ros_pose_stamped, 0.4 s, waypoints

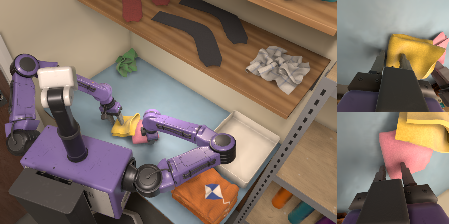R 406 -126 27, 21 13 -97, 82 52 24, 44. L 444 66 27, 1 -25 -97, 5 -97 25, 44. Base. Camera -357 -411 1189, 63 16 -76, 30 -95 4
right_pose: {position: {x: 0.4058, y: -0.1257, z: 0.0267}, orientation: {x: 0.481, y: 0.868, z: 0.107, w: 0.061}}
right_gripper: {position: 0.0441}
left_pose: {position: {x: 0.4435, y: 0.0659, z: 0.0272}, orientation: {x: 0.992, y: 0.027, z: 0.001, w: 0.126}}
left_gripper: {position: 0.0438}
base: {forward: 0.0000, left: 0.0000, turn_left: 0.000}

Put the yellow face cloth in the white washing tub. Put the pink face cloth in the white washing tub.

right_pose: {position: {x: 0.4055, y: -0.1253, z: 0.0238}, orientation: {x: 0.477, y: 0.870, z: 0.104, w: 0.059}}
left_pose: {position: {x: 0.4434, y: 0.0662, z: 0.0245}, orientation: {x: 0.992, y: 0.025, z: 0.002, w: 0.120}}
base: {forward: 0.0000, left: 0.0000, turn_left: 0.001}
